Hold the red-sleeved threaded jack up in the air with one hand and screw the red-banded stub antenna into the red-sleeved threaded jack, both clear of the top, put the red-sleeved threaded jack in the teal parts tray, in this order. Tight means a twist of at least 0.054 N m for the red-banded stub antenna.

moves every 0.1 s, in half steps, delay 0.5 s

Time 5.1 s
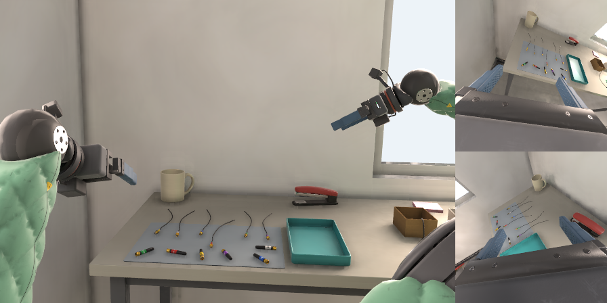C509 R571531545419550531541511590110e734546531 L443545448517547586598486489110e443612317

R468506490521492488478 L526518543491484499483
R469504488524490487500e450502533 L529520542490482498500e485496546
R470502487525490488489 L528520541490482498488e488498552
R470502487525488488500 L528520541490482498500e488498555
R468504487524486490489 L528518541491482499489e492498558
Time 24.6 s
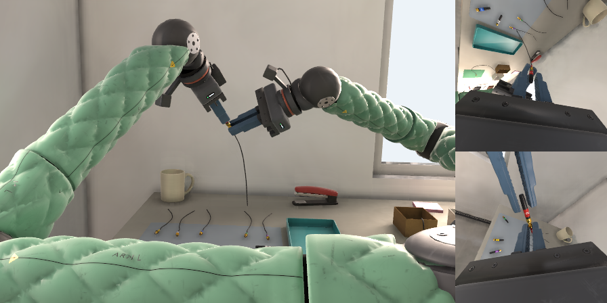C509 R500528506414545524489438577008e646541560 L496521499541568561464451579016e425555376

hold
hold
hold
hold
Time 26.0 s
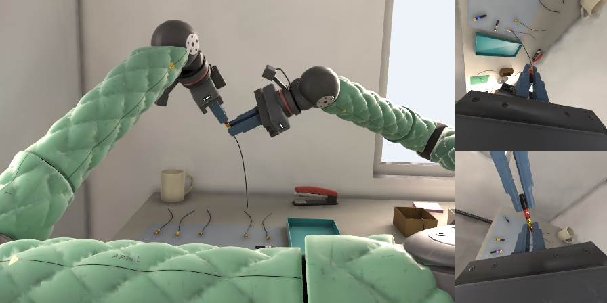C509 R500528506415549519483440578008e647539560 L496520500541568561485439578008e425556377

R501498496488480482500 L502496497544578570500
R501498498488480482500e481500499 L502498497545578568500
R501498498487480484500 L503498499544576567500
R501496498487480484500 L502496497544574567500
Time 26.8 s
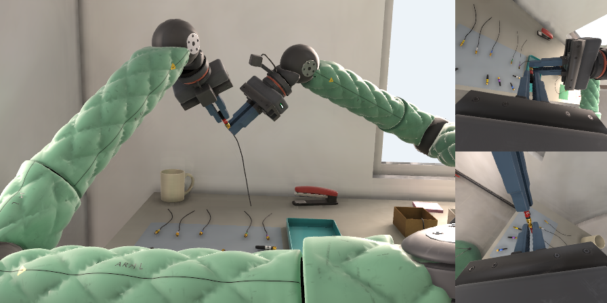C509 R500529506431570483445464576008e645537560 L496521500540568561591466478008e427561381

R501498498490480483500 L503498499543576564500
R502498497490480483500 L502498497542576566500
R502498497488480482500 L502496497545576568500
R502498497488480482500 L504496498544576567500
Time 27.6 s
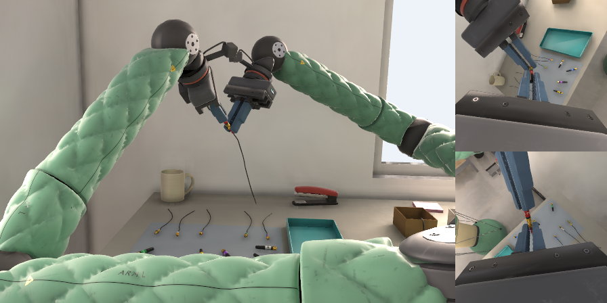C509 R500528505461579453419496559008e631539559 L496521499540568561496568426007e428565384

R502498497490482483500 L504496498542570563508
R501498498494488488500 L503496499524544539500
R501498498 L503498499510518514500
hold
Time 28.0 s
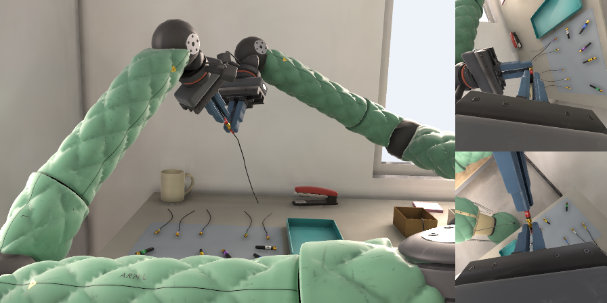C509 R500528505480578440412512545008e622539557 L496521500540568561430566473007e429567386

R504496498502502501500 L504496498496494495500
R503496499504508508500 L504496498481468472500
R502498501509516516500 L501496498464440446500
R502498501512520518500 L503498499455426435500
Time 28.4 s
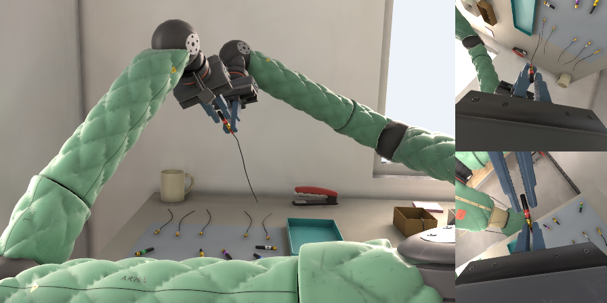C509 R500529505495575435409524534008e617540556 L496521500541568561409537519015e429568387

R501496498512520518500 L503498499455424432500
R501496498512520518500e539496507 L501498498456424433500
R501498498512520518500 L501496498456426433500
R502496501514522519500 L503496499455424432500
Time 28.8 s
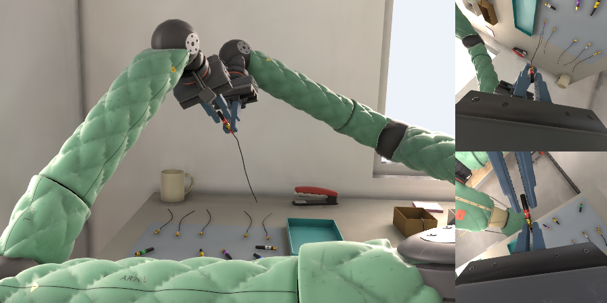C509 R500529505489577437410519539008e620540557 L496521499541568561414551501015e429567386

R502498501514520519500 L503498499455424432500
R503496499511520520500 L503496499456424433500
R501496498511520520500 L501496498456424433500e500506500
R500496500512520518500 L502496497456426433500
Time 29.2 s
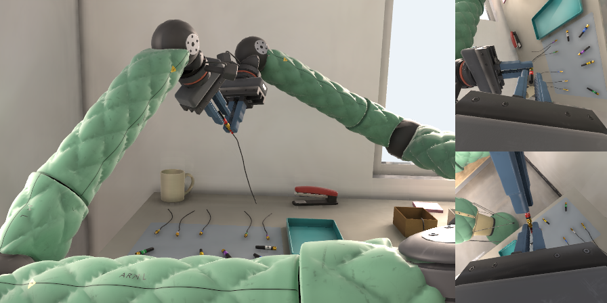C509 R500529505470579447415503553008e629538559 L496521499540568561464573442015e428565384

R500498500512520518500 L501498498456426433500
R501496498512520518500 L501496498455424432500
R501496498512520518500 L501498498455422432500
R501496498512520518500 L501498498455424432500
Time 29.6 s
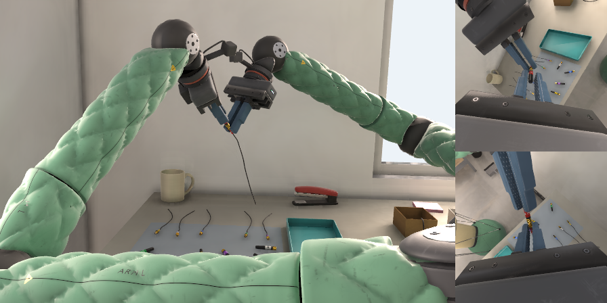C509 R500529505451578461425486565008e637537559 L496521500540568561539548421015e427564383

R501498498512520518500 L501498498456424433500
R500498500512520518500 L501496498456424433500
R502498501514522519500 L501496498455424432500
R503496499514522519500 L501498498455424432500
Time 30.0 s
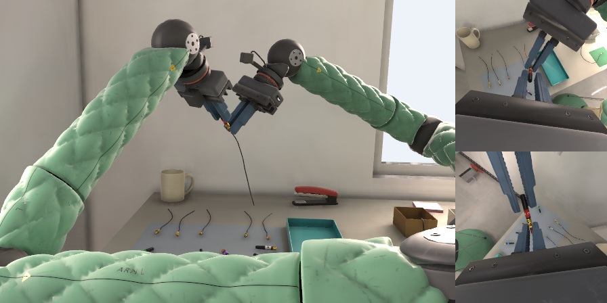C509 R500528506437573476439471573008e644536560 L497521500541568561587491452015e427562382

R501496498512520518500 L504498498455424432500
R501496498512520518500 L502496497456426433500
R500498500512520518500 L501496498456426433500
R501498498512520518500 L501496498456424433500
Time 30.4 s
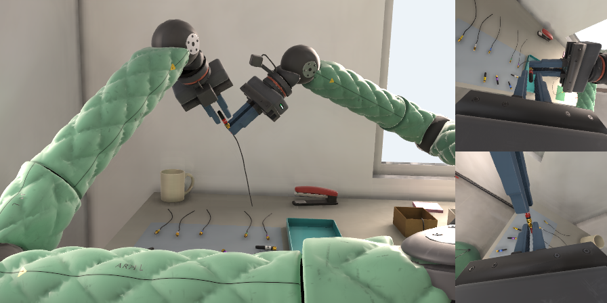C509 R500528506425566493455457578008e648536560 L496521500541568561579440514015e426560380

R501498498510518517500e490512500 L501498498458428437500
R501496498508512510500 L501498498473456462500
hold
hold
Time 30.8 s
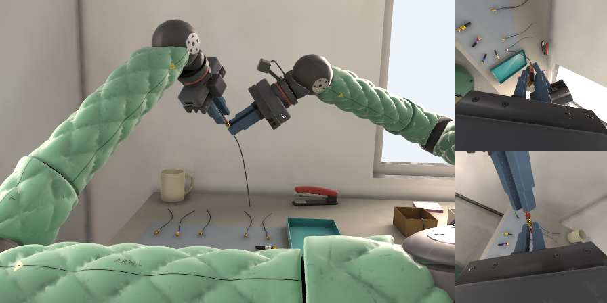C509 R500528506417554511474445579008e649537560 L497521499541568561519429567015e425557378

hold
hold
hold
hold
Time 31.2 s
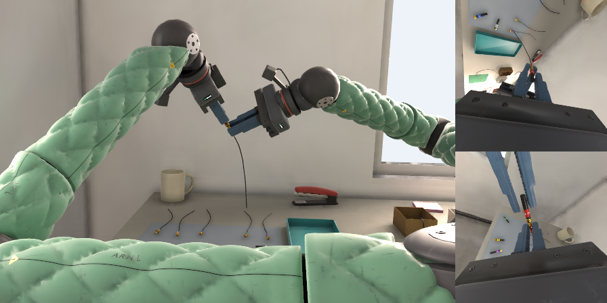C509 R500528506414545524489438577008e647537560 L497521499540568561465450579015e425555377

hold
hold
hold
hold
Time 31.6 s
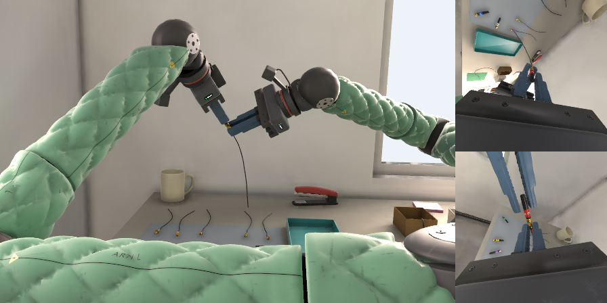C509 R500528506414545524489438577008e647537560 L496521500540568561465450579015e425555377

hold
L501496498501500498494
hold
L501498498500500500494
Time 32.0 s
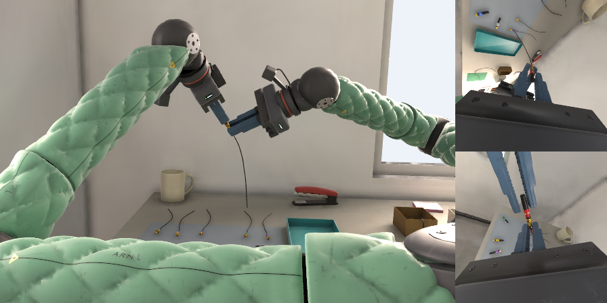C509 R500528506414545524489438577008e647537560 L496521499540568561465450579015e425555377

hold
hold
hold
L504496498500500500497
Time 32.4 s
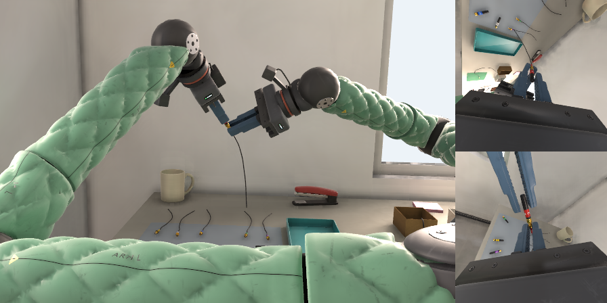C509 R500528506414545524489438577008e647537560 L496521499541568561465450579015e425555376

hold
L503498499500500500497
L501498498500500500497
L501498498500500500497
hold
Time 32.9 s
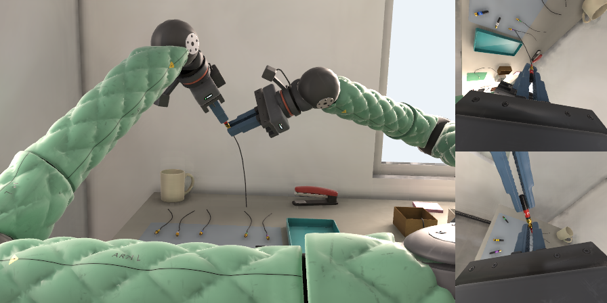C509 R500528506414545524488438577008e647537560 L496521500541568561465450579009e425555377

R501496498498496496500 L501498498510518517500
R501496498492488490500 L501498498528548544500
R503496499489482485500 L503496499539566559500
R504498498490480483500 L504498498542574566500
R502498497488480482500 L502498497544576570500
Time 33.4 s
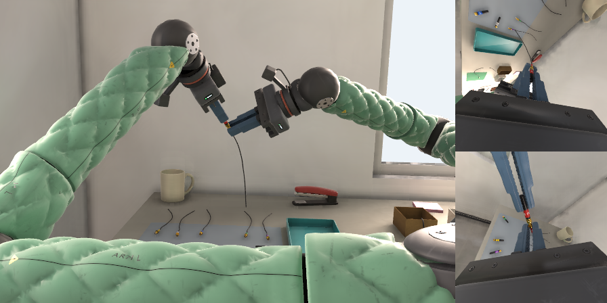C509 R500528506414545524488438577008e647537560 L496521500541568561465450579007e425555377

R502498497488480482500 L501496498545576568500
R502496497488480482500 L501496498544576567500
R501498496487480484500 L501496498544576567500
R499498497487480484500e483506500 L502498497545576568500
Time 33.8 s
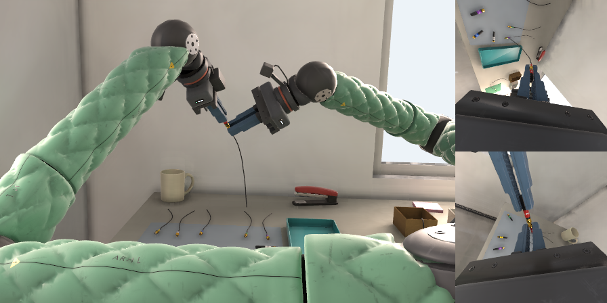C509 R500528506417554512475444579008e649535560 L496521500541568561513429569007e425558378

R502498497488480482500 L504498498545576568500
R502496497488480482500 L504496498545576568500
R501496498490480483500 L504496498544576567500
R501498498490480483500 L501498498544578567500
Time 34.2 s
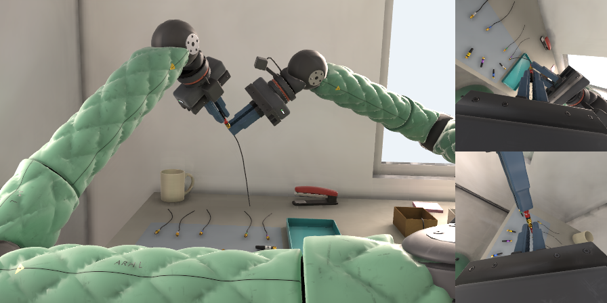C509 R500528506424565495457456579008e648535560 L496521500541568561576438519007e426560380

R499498497488480482500 L501498498544578567500
R499498497488482482500 L501498498544574567500
R502498497488480482500 L502498497545576568500
R502498497488480482500 L504498498542576566500
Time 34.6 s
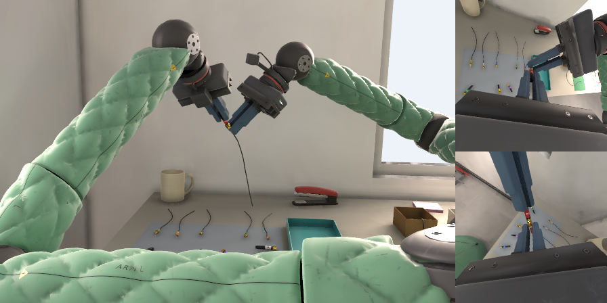C509 R500528506436573477439470574008e644535560 L496521500540568562589487456007e427562382

R501498498488482482500 L503496499542576566500
R501496498490482483500 L503496499544576567500
R502498497490480483500 L504496498545576565500
R502498497488480482500 L504496498546576566500
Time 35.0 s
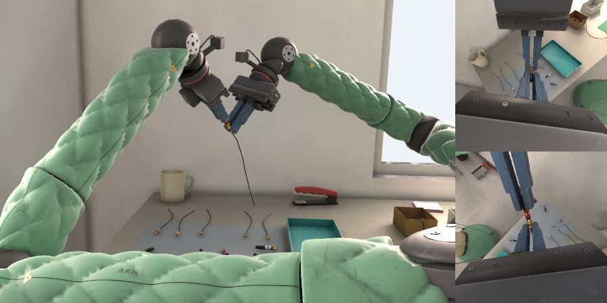C509 R500529505451578461426486565008e636536559 L496521500540568561542546422007e427564383

R501498498488482482500 L503498499545576568500
R501498498488482482500 L503498499544576567500
R502498497488480482500e454502490 L504496498544576567500
R502498497492484487500 L504498498535560551508
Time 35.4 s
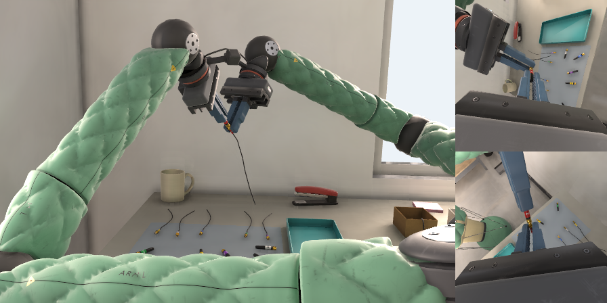C509 R500529505468579448416502554008e628537558 L496521500540569561469573439007e428566385

L504496498517530524500
hold
R503496499500500500500
R502498501502504504500 L503498499490484486500
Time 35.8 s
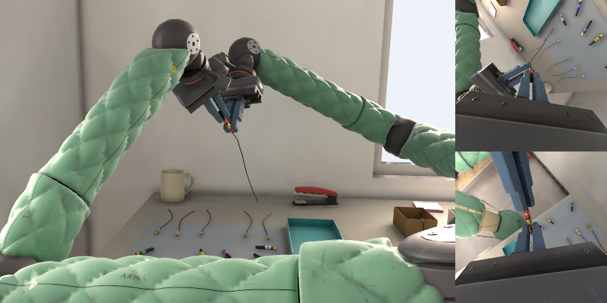C509 R501528505488577437410518540008e620537557 L496521500540568561415553496007e429567386

R500498500508512510500 L500498500474456460500
R503498499511518515500 L503498499461434441500
R503496499512520518500 L504496498457428436500
R503496499510520517500 L503496499458430437500
